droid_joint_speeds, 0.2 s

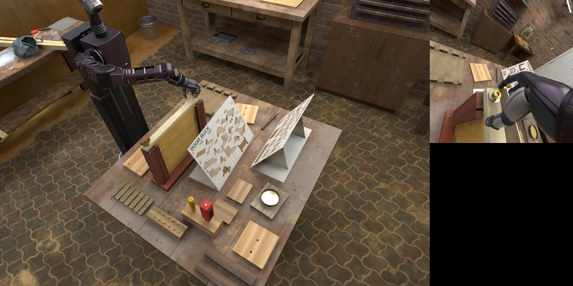R joints 104 19 -105 68 113 -49 -10, 613 15 345, 0 0 -100, 59 81 0, 39, tips 13 3 104, 21 75 105, 4 34 54, -8 34 56, -18 32 50. Torso joints 742. Base. Camera 1355 -768 1232, -41 50 -77, 83 55 -8

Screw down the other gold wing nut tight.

[0.23, 0.02, -0.33, 0.36, -0.40, 0.26, 1.09, 0.52, 0.000, 0.000, 0.000, 0.000, 0.000, 0.000, 0.000, 0.000, 0.000, 0.000, 0.000, 0.000, 0.000, 0.000, 0.000, 0.000, 0.000, 0.000, 0.00]
